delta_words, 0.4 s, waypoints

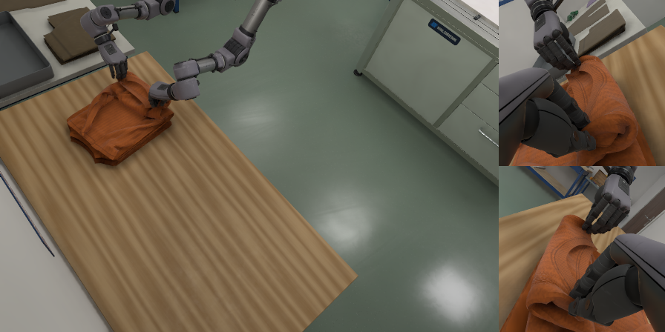R -331 1222 1174, 13 98 -16, 69 -20 -69, 0, tips 15 37 126, 21 50 126, 5 51 127, -11 47 122, -28 49 110. L -164 1217 1046, -16 98 7, 84 18 -51, 1, tips 15 -37 126, 21 -53 126, 5 -53 128, -11 -48 122, -28 -48 109. Base. Camera 1362, 14 84 53, 99 -16 0

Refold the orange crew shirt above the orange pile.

R right 4 up 38 away 8 tipnear 10 cw 5 tipleft 6t504533484i499483492m500487493r500500500l500500500 L right 9 up 37 away 3 tipnear 8 ccw 3 tipleft 10 close 1t505463484i499520491m500515492r501501500l500500500 B500500500
